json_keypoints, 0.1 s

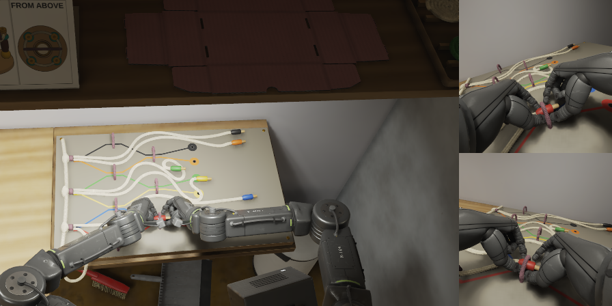R 534 65 22, 11 57 -82, 98 -19 0, 13, tips 12 22 104, 13 57 105, 6 36 62, -8 34 55, -18 33 50. L 537 89 22, -3 -45 -89, -100 8 0, 5, tips 13 -26 105, 13 -51 106, 6 -37 57, -8 -35 51, -18 -34 46. Base. Camera -134 275 1385, 50 -27 -82, -28 -95 14
{"right": {"points": [520.7, -3.2, 120.2, 517.5, 67.7, 22.0, 549.5, 61.6, 22.0], "thumb": [12.1, 21.5, 104.3], "index": [12.8, 56.8, 105.1], "middle": [5.5, 36.5, 62.2], "ring": [-7.9, 34.3, 54.9], "little": [-18.2, 33.1, 49.5]}, "left": {"points": [540.7, 143.9, 128.9, 524.4, 90.3, 22.0, 548.9, 88.3, 22.1], "thumb": [13.1, -26.5, 105.2], "index": [13.2, -50.7, 106.1], "middle": [5.6, -36.7, 56.9], "ring": [-8.3, -34.5, 50.5], "little": [-18.2, -33.7, 45.9]}, "base": [0.0, 0.0, 0.000]}

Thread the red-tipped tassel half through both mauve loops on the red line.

{"right": {"points": [520.3, -2.4, 120.3, 519.7, 67.5, 21.8, 546.1, 62.6, 21.8], "thumb": [13.1, 25.4, 104.2], "index": [12.8, 53.6, 105.0], "middle": [5.5, 36.5, 62.3], "ring": [-7.9, 34.3, 54.5], "little": [-18.1, 33.1, 49.6]}, "left": {"points": [540.4, 143.9, 129.2, 526.4, 90.1, 22.4, 546.4, 88.5, 22.5], "thumb": [14.1, -34.6, 103.1], "index": [14.3, -43.4, 104.1], "middle": [5.6, -36.6, 56.4], "ring": [-8.5, -34.8, 50.2], "little": [-17.0, -34.0, 45.7]}}
